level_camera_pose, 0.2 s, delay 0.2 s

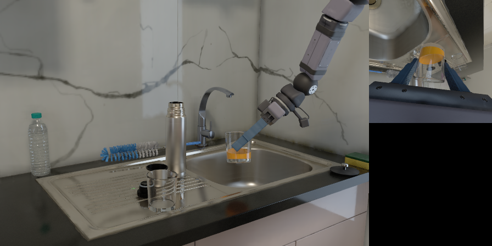R 159 310 1140, -73 68 -7, -14 -25 -96, 77. Camera 1286, 0 21 98, 100 0 0
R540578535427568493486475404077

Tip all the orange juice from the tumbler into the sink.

R549578544427566485473451417060
